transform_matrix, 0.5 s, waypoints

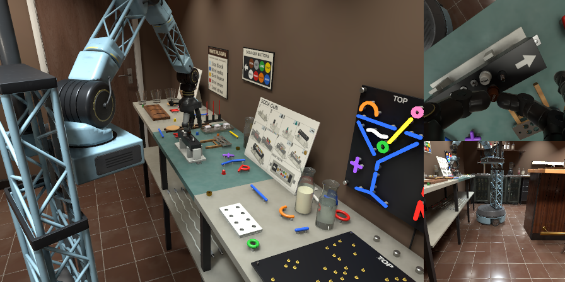R 670 300 1015, 1 0 -100, 81 58 1, 7, tips 0 -17 158, 30 95 176, 0 13 160, -30 95 176. Base. Camera -242 -886 1554, 62 69 -37, 74 -67 0
matrix: -0.580 0.814 0.006 0.670 0.814 0.580 0.003 0.300 -0.001 0.007 -1.000 1.015; gripper: 0.007; thumb: 0.000 -0.017 0.158; index: 0.030 0.095 0.176; middle: 0.000 0.013 0.160; ring: -0.030 0.095 0.176
base: 0.000 0.000 0.000

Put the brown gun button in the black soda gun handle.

matrix: -0.580 0.814 0.006 0.671 0.814 0.580 0.004 0.297 0.000 0.007 -1.000 1.007; gripper: 0.000; thumb: 0.000 -0.014 0.156; index: 0.030 0.095 0.177; middle: 0.000 0.008 0.157
